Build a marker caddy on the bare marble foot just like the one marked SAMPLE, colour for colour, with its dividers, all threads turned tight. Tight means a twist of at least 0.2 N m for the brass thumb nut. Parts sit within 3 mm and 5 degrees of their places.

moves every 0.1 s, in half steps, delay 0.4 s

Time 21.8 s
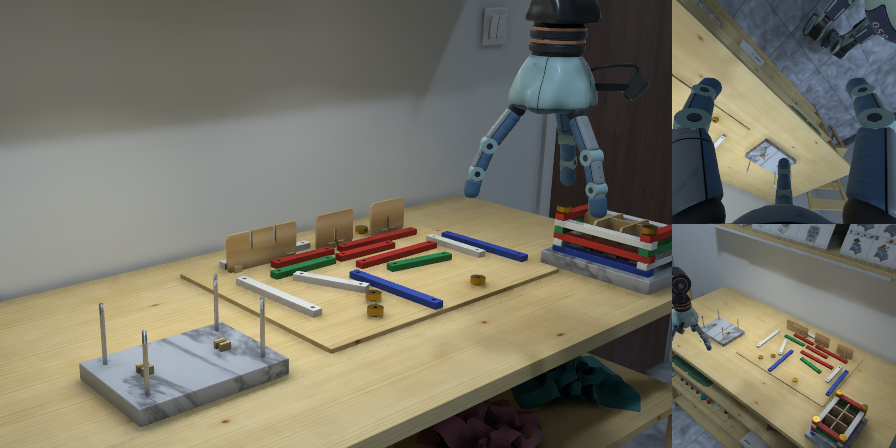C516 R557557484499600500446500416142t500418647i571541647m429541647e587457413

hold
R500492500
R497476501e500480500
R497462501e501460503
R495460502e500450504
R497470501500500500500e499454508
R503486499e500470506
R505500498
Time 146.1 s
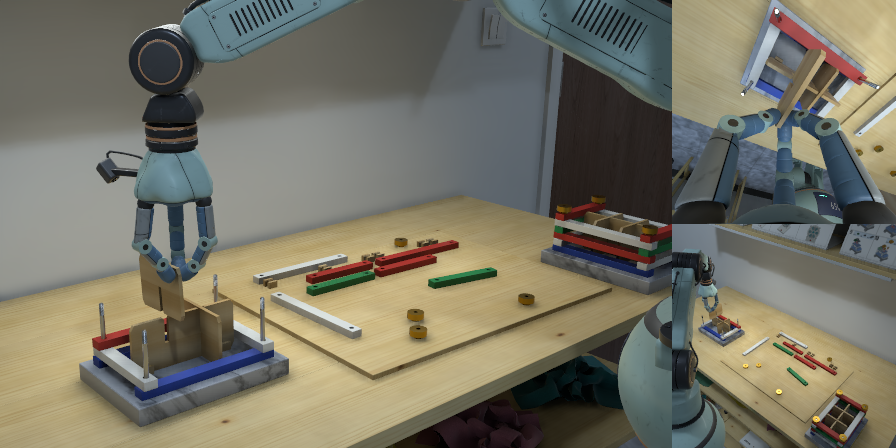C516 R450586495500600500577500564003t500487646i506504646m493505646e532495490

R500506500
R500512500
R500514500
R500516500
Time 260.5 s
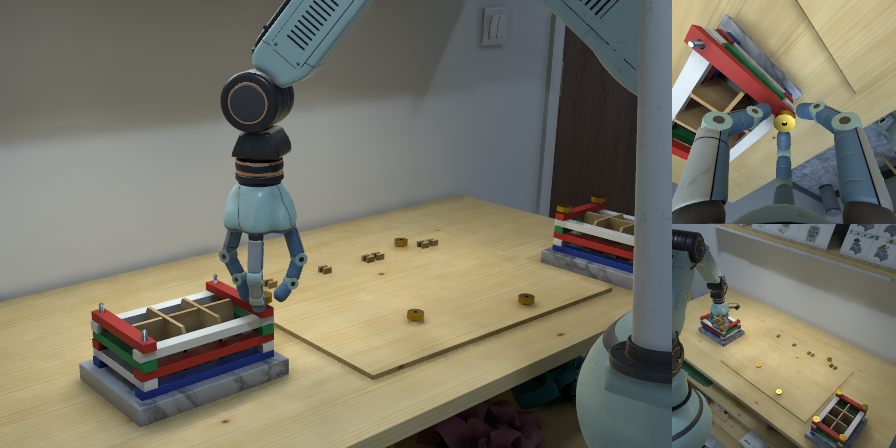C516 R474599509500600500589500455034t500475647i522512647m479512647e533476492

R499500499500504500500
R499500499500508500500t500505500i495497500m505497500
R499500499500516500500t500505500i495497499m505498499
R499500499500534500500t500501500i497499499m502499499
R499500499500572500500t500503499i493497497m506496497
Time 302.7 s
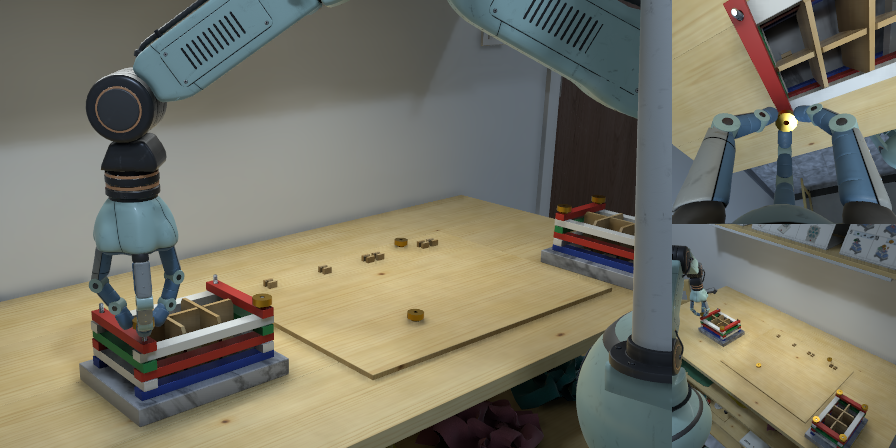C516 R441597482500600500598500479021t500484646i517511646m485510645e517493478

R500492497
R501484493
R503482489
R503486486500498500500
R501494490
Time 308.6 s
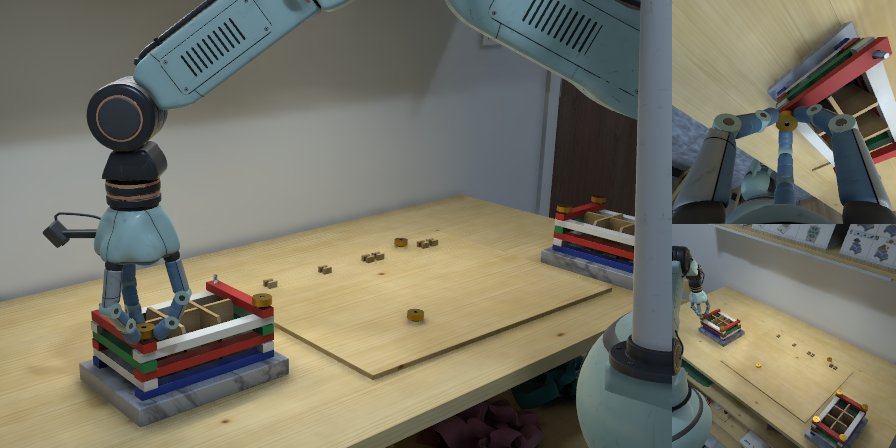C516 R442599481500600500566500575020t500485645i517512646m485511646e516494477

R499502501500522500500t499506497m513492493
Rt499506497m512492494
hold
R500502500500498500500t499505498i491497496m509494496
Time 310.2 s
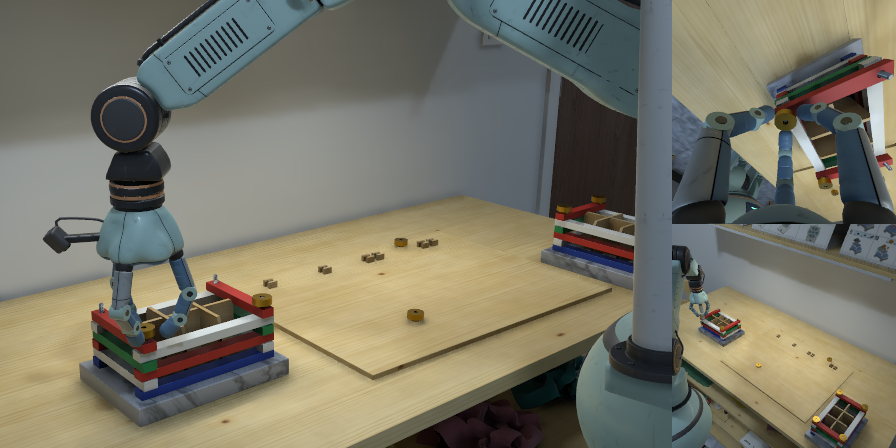C516 R442599481500600500517500598030t500479645i521514646m481513647e517493477

R500500500499384499500
R500502500499382499500t500499500
R500500500499382499500
R500500500500380500500
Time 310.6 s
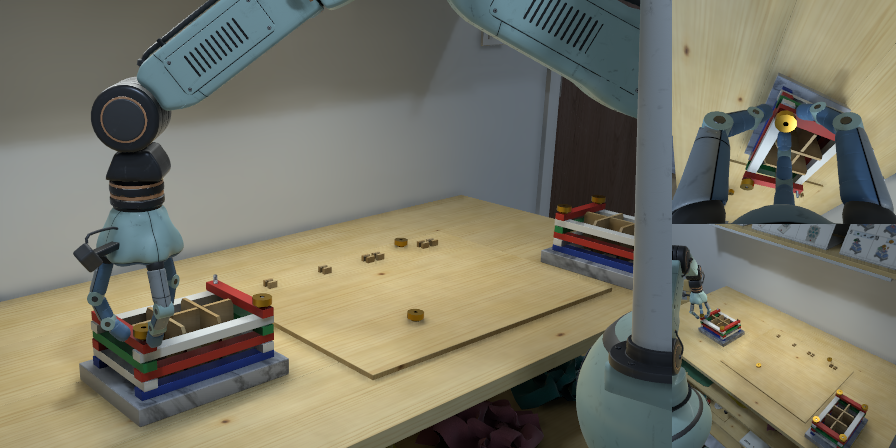C516 R442599481500600501434499575033t500476646i521513646m479513647e517493477

R500500500500382500500
R500500500499382499500
R500500500499382499500
R500500500500380500500
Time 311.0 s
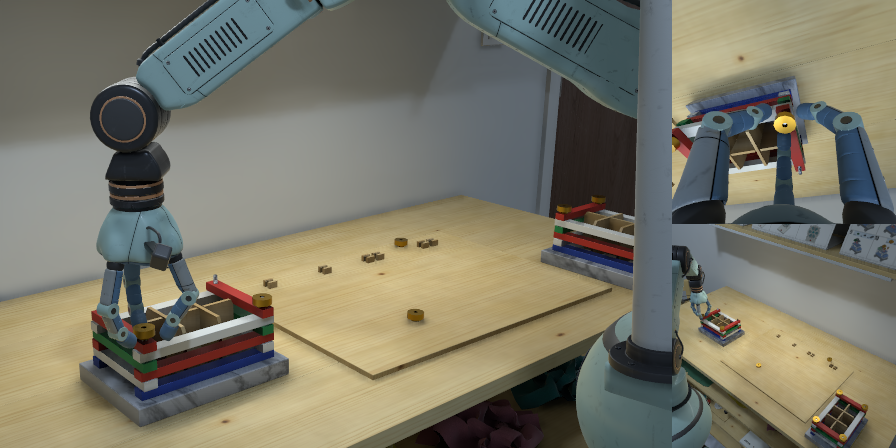C516 R442599481500600500400500496034t500475646i522513646m479512647e517493477

R500500500500380500500
R500500500500380500500
R500500500499384499500
R500500500499384499500
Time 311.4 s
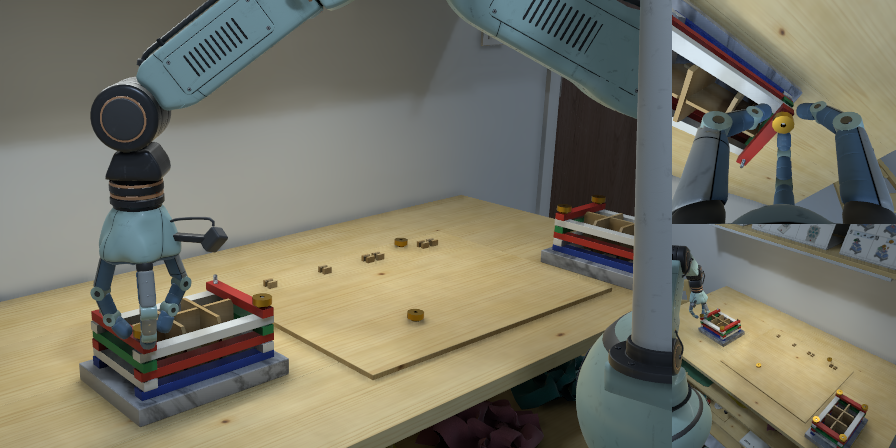C516 R442599481500600500441500419034t500475646i522513646m479512647e517493478

R500500500500382500500
R500500500500382500500
R500500500500380500500
R500500500500392500500
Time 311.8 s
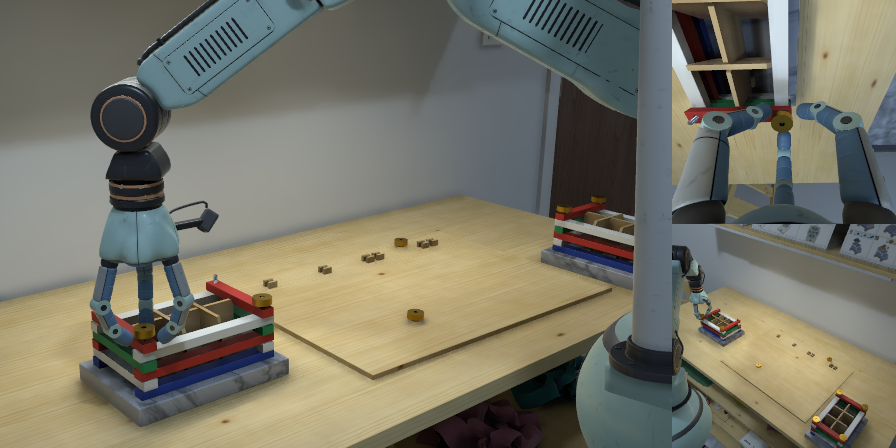C516 R442599481500600500538500407034t500475646i522513646m479512647e517493478

R500500500500432500500
R500500500500476500500
hold
hold
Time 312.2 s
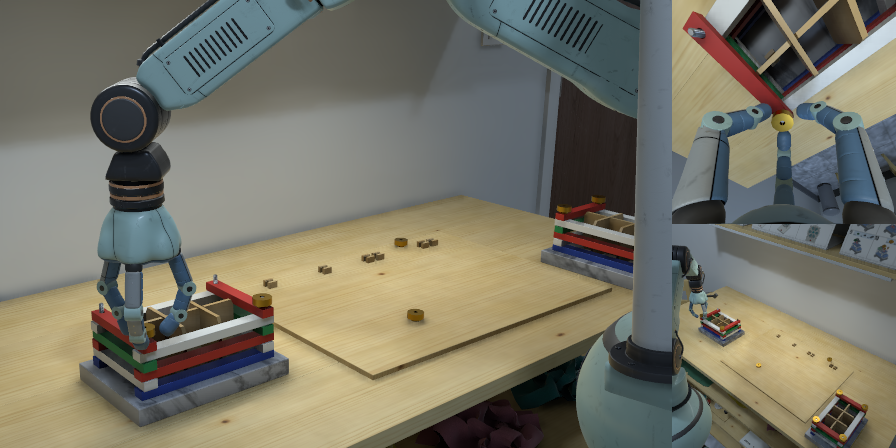C516 R442599481500600500592500460034t500475646i522513646m479512647e517493477

Rt500504500i496498500m504497500
R499500499500502500500
R499500499500506500500m504497500
R500498500500514500500t500504500i496498500m505498500
R500498500500528500500t500504500i496498500m504498500
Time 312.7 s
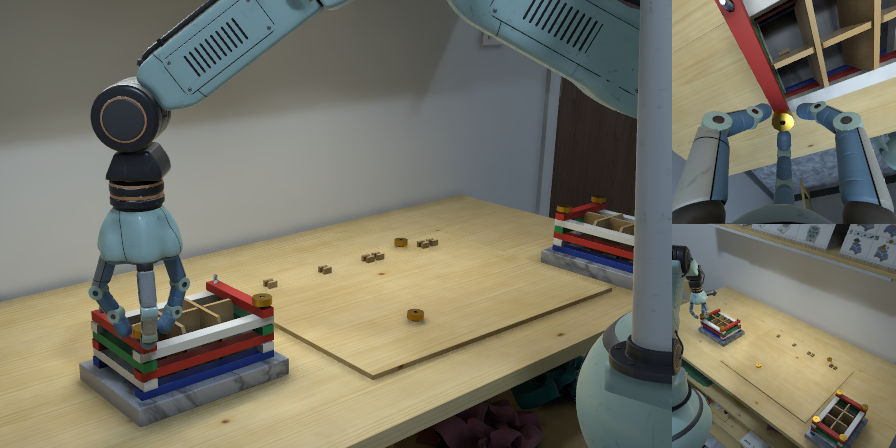C516 R442599481500600501598500479034t500475646i522513646m479512647e517493477

R500500500500564500500t500499500i496498500
R500500500500600500500t500502499i497498498m503498498
R500500500500616500500t500506497i492496496m507495496
R500500500500618500500t500511495i488494493m511492493
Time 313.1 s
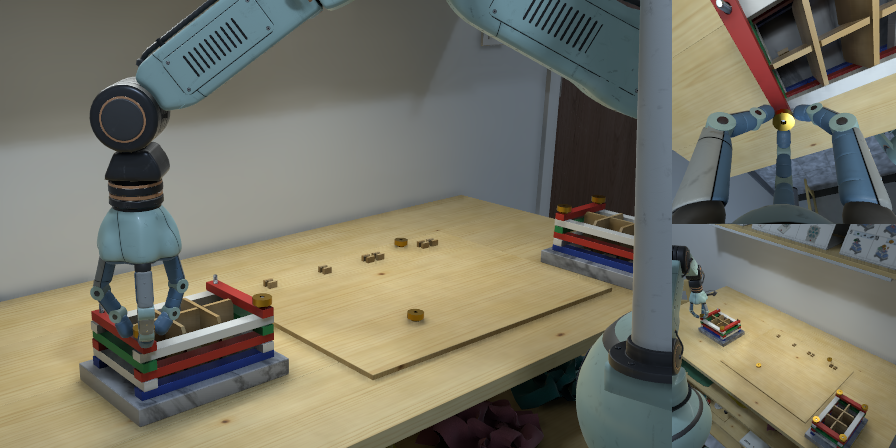C516 R442599481500600501597500474025t500479646i518510646m483510647e517493477

R500500500500616500500
R500500500500620500500t500510496i490495495
R500500500500618500500
R501500501501616499500
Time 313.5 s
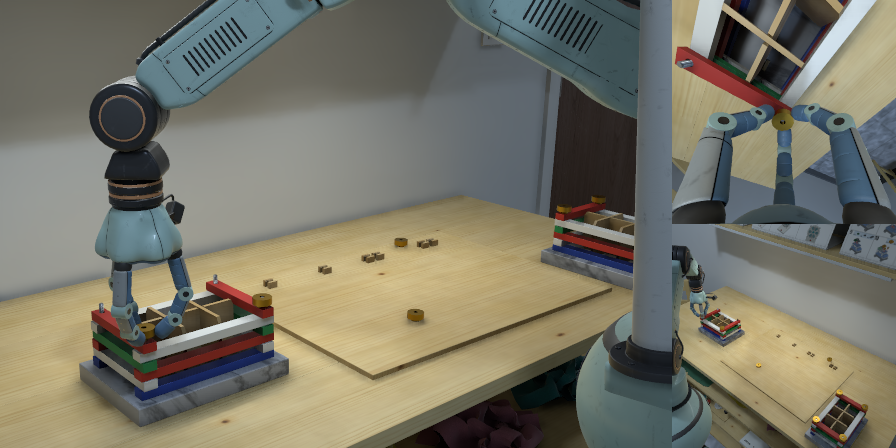C516 R442599481500600500560500420022t500479647i517509646m485509646e517493477

R501500501501616499500
R501500499500618500500
R503500500500620500500
R503500500500618500500
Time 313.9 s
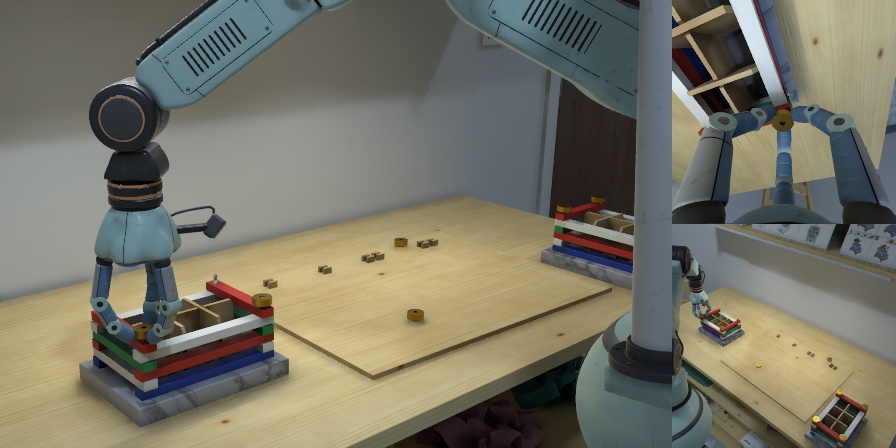C516 R442599481500600499476499403020t500480646i515509646m485509646e516493478

R501500499501616499500
R501500499501616499500
R501500499500618500500
R503500497500618500500
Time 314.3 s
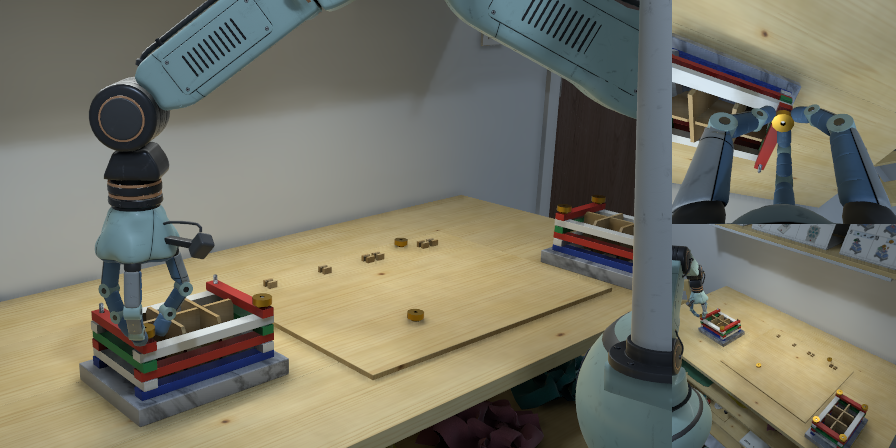C516 R442599481500600500405500469020t500481646i515510646m485509646e516493478

R503500497500618500500
R501500499500618500500t500507497m511490494
R501500499500616500500
R500500497501616499500
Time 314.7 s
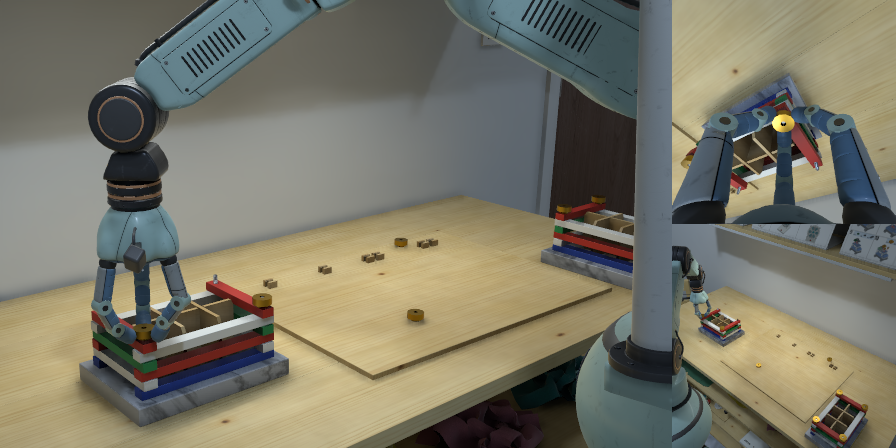C516 R442599481500600500410500545020t500481646i515510646m485510646e516493478

R500500497501618499500
R501500496501618501500
R501500496501618501500
R500500497500618500500
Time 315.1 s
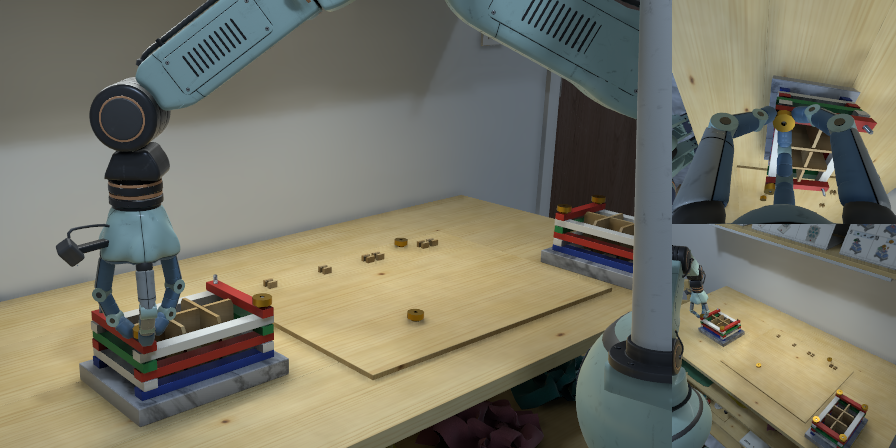C516 R442599481500600499478501598020t500482646i515510646m485510646e516493478

R500500497500618500500
R500500497500610500500
R499500499500568500500
R499500499500524500500
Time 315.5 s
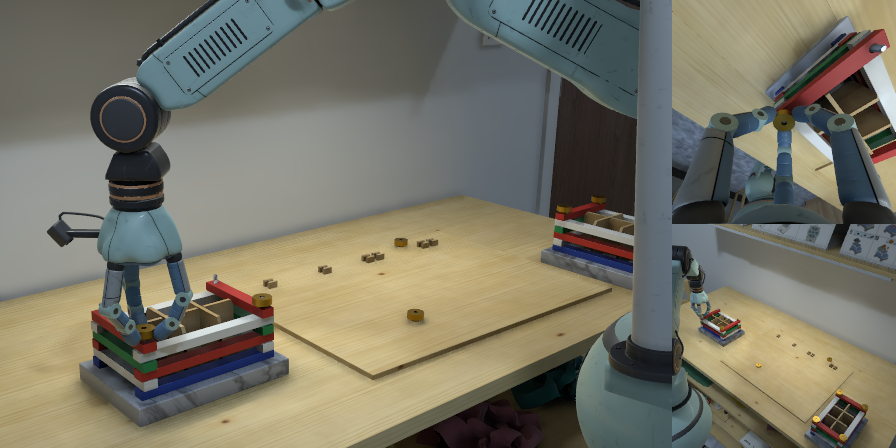C516 R442599481500600500562500578020t500481646i516510646m485509646e516493478

hold
hold
R499498499500488500500t500506497i491496496m507493495
R499498499500472500500t500502499i497499499m502498499
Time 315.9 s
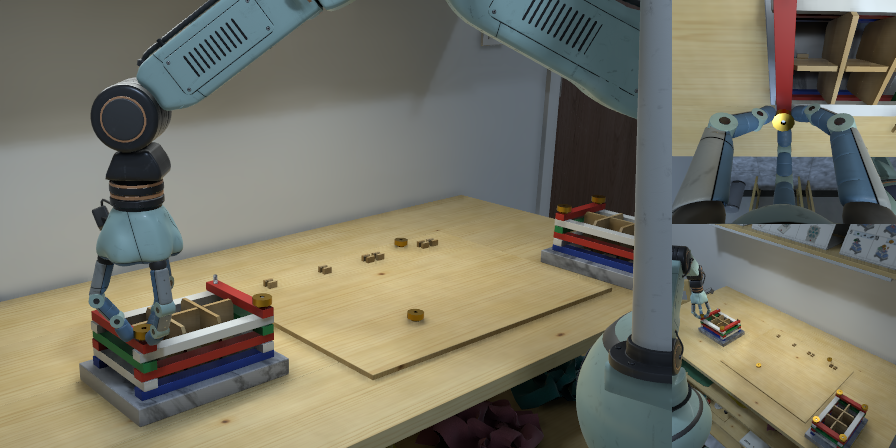C516 R442599481500600499599500515020t500481646i516509646m486509646e516493478

R499498499500436500500t500499500i501500500m499501500
R499498499500400500500t500497500i504501500m498502500
R499498499500386500500t500495500i504500500m497503500
R500500500500382500500t500496500
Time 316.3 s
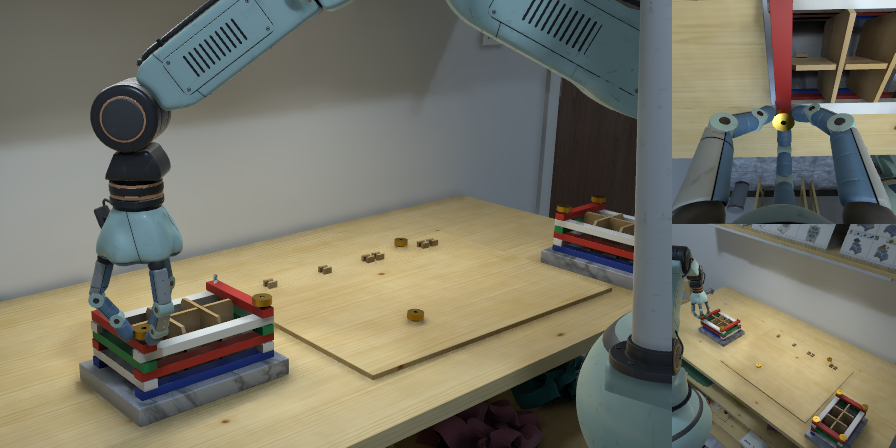C516 R442599481500600499598500521021t500481646i516510646m485509646e516493478

R500500500500384500500t500499500
R500500500500382500500t500500501i501501500m497501500
R500500500499380499500t500500501i501501500m497501500
R500500500499384499500t500499500i501501500
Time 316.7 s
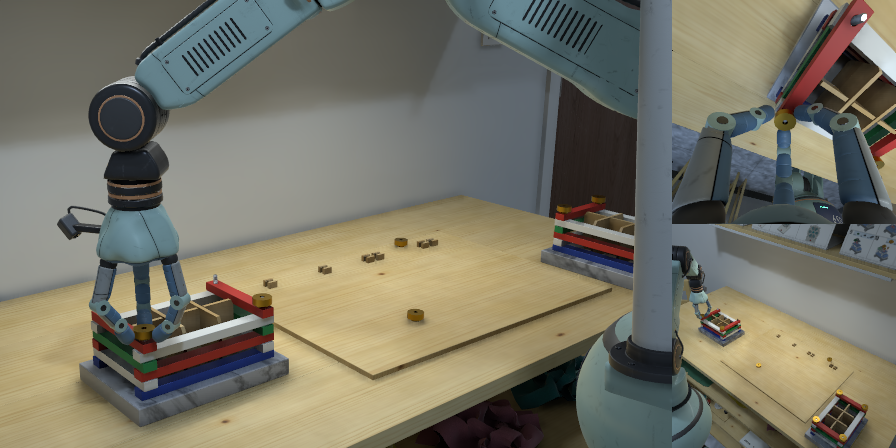C516 R442599481500600500567500574027t500478646i519511646m483510646e516493477

R500500500499382499500t500499500
R500500500500382500500
R500500500500380500500
R500500500499382499500i501500500
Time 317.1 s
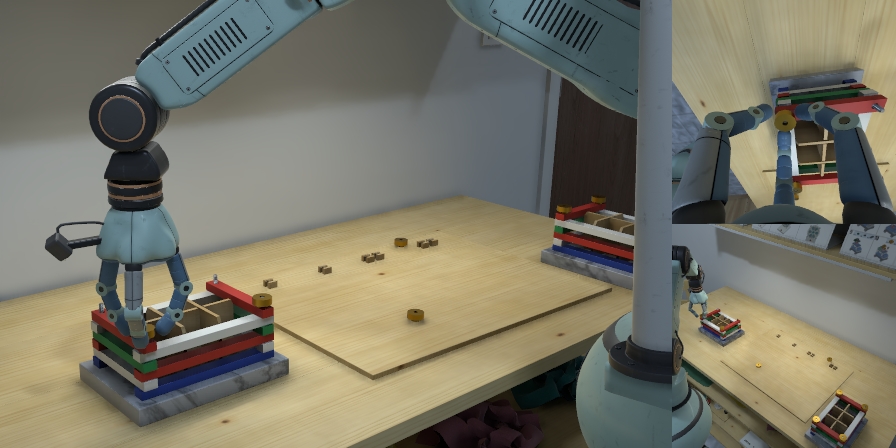C516 R442599481500600501485500599031t500476647i520512646m480512646e516493477

R500500500499382499500
R500500500499384499500
R500500500500382500500
R500500500500384500500
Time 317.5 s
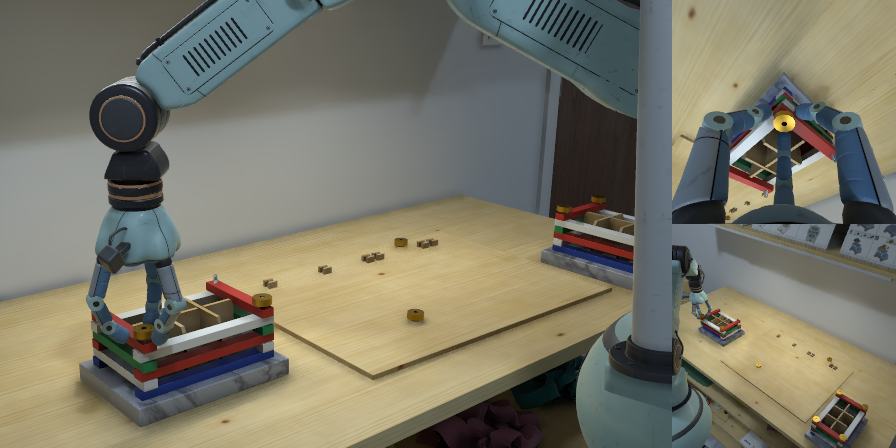C516 R442599481500600501408500539033t500475647i521512646m479512646e517493477

R500500500499382499500
R500500500499382499500
R500500500500382500500
R500500500500384500500
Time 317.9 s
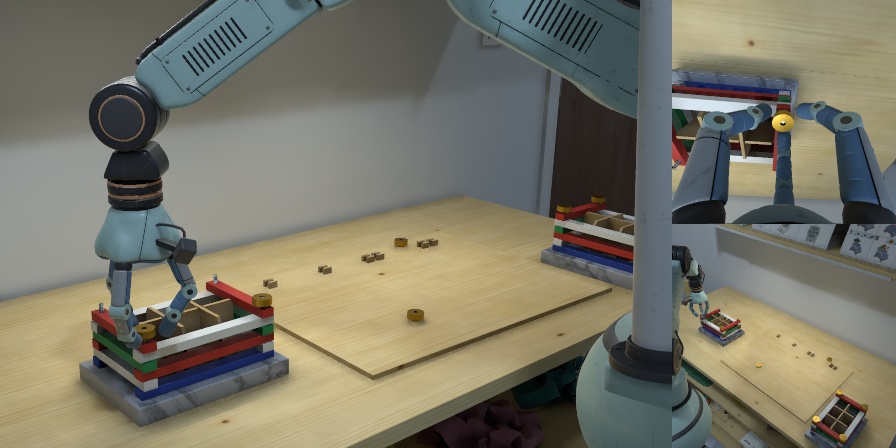C516 R442599481500600500412500453033t500475647i522512646m479512646e517493477

R500500500500382500500
R500500500500380500500
R500500500500382500500
R500500500500382500500
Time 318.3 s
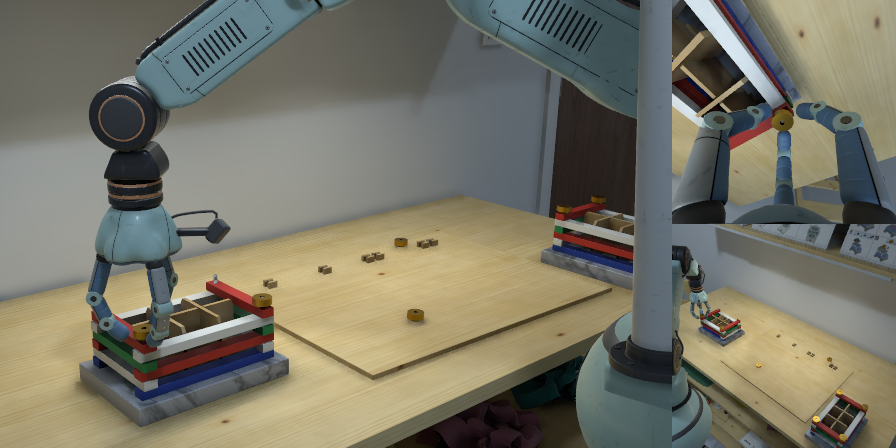C516 R442599481500600500470500404033t500475647i522512646m479512646e517493477

R500500500500384500500
R500500500499390499500
R500500500500432500500
R500500500500476500500
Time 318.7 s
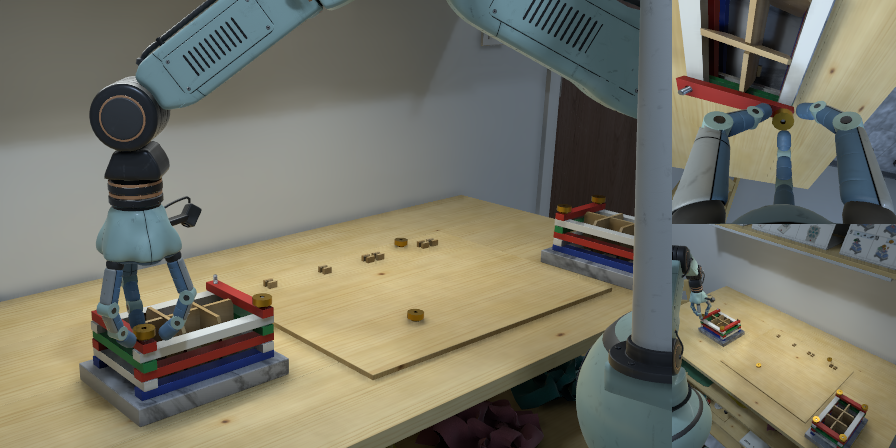C516 R442599481500600500556500417033t500475647i522512646m479512646e517493477

hold
hold
R500500500500502500500t500505500i496498500m504498500
R501500501500504500500
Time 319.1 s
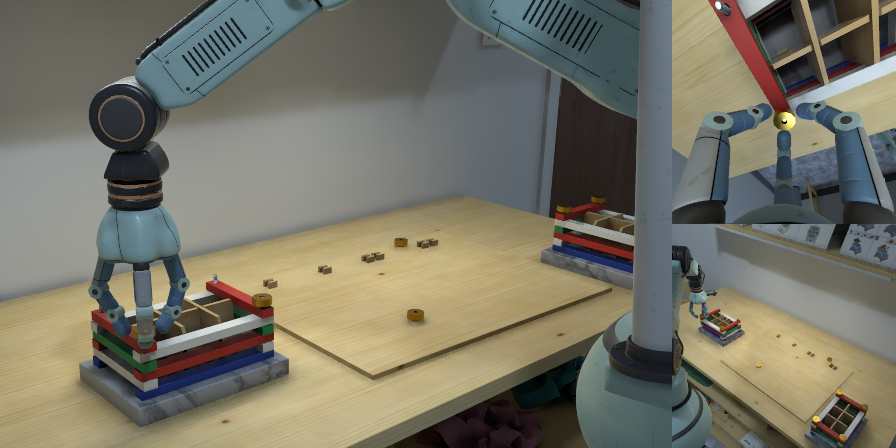C516 R442599481500600500597500477033t500475647i522512646m479512646e517493477

R501500501500506500500t500505500m504498500
R500500500500514500500t500505500i496498500m504497500
R500500500500528500500t500500499i496498500m504497500
R501502501500564500500t500499500i498499500
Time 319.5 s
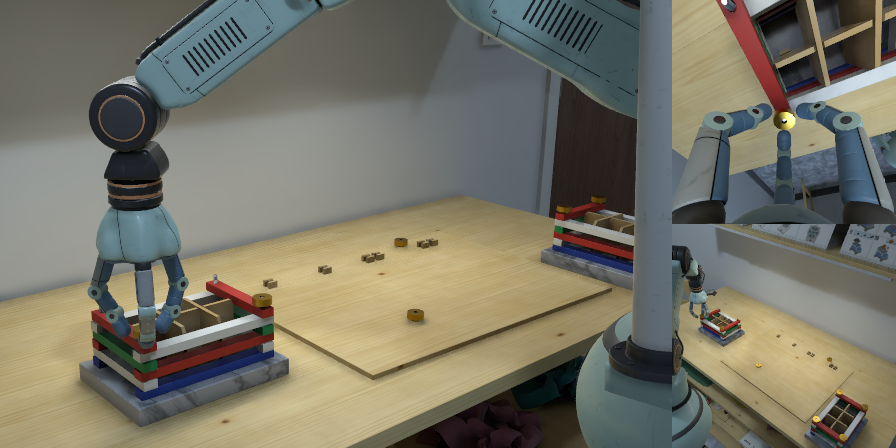C516 R442599481500600500598500478032t500476647i521512646m479512646e517493477

R501502501500600500500t500505498i495498498m503498498
R500500500501614501500t500510497i492496496m507495496
R499500501501618501500t500513495i489494494m511493493
R500500500500618500500t500511495
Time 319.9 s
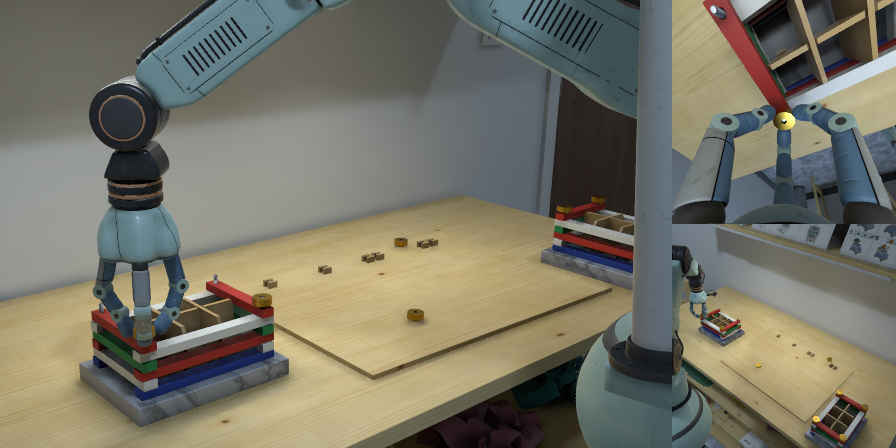C516 R442599481500600500592500461023t500480647i518510647m484509647e517493478

R500500500500620500500m510492494
R500498500500618500500
R501498499500616500500
R503500500500616500500
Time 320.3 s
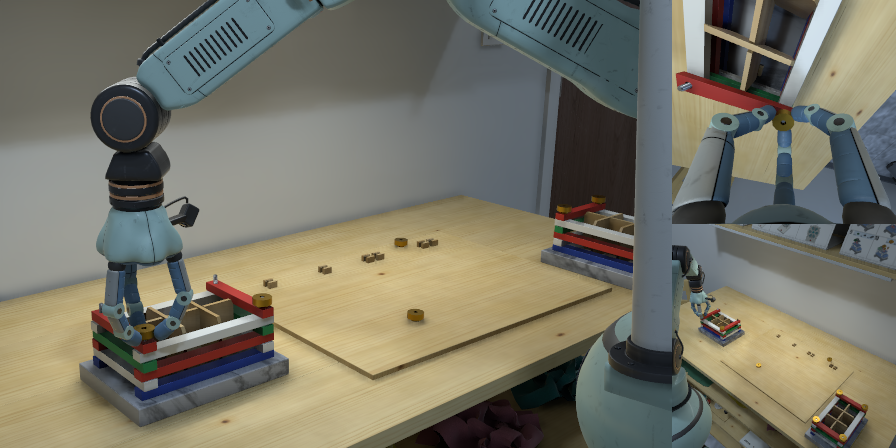C516 R442599481499600500541501409021t500481647i516509646m485510646e517493477

R503500500500620500500
R501498499500618500500
R501498499500618500500
R501498499500618500500
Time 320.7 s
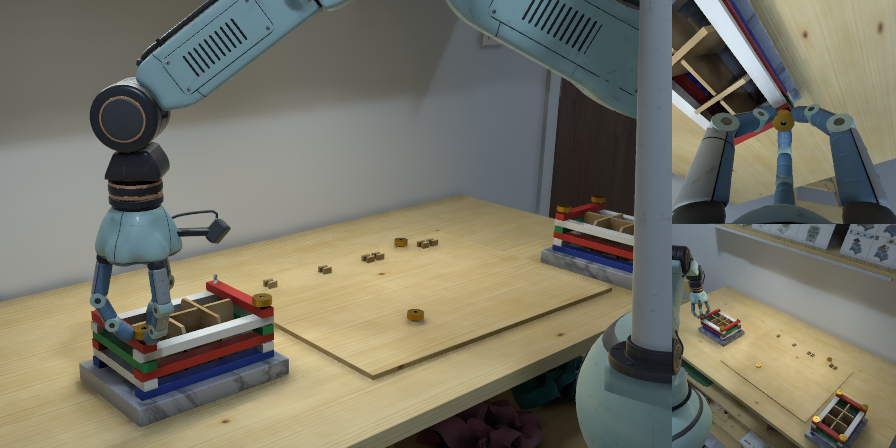C516 R442599481500600500455500411020t500482646i515509646m485510646e517493478

R501498499500618500500
R501500499500618500500
R501500499501618501500
R501498499501618501500
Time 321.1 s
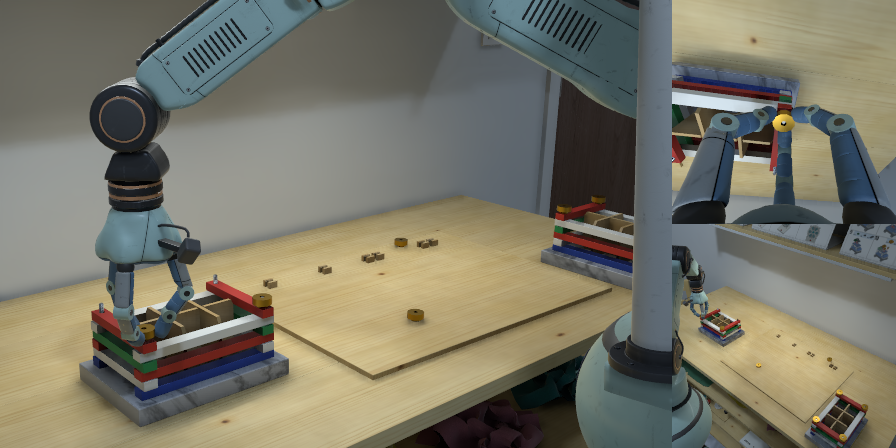C516 R442599481500600500402500479020t500482646i515510646m485510646e517493478

R501498499500616500500
R501500499500618500500
R501500499500618500500
R501498499500618500500
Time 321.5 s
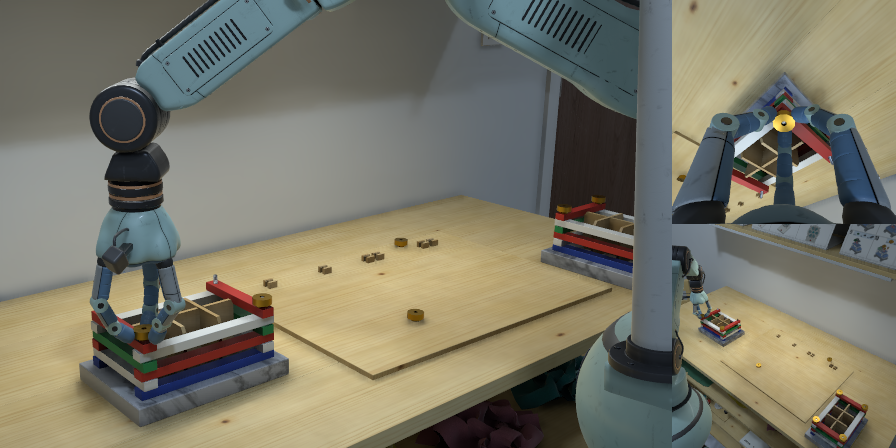C516 R442600481500600500423500564020t500482646i515510646m485510646e516493477

R501498499501616501500
R501500499501618501500
R501500499500618500500
R500498500500618500500
